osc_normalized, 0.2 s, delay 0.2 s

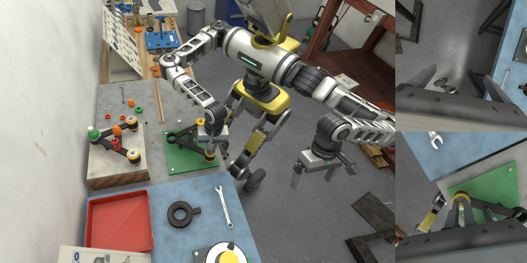R 388 90 98, 0 0 -100, 77 -64 0, 12. L 303 434 208, 13 22 -97, 87 -50 0, 110. Base. Camera 793 411 836, -45 -44 -78, -73 68 3

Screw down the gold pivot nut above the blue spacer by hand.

[0.003, -0.005, -0.002, -0.001, 0.001, -0.652, 1.00, 0.000, 0.000, 0.000, 0.000, 0.000, 0.000, -1.00, 0.000, 0.000, 0.000]
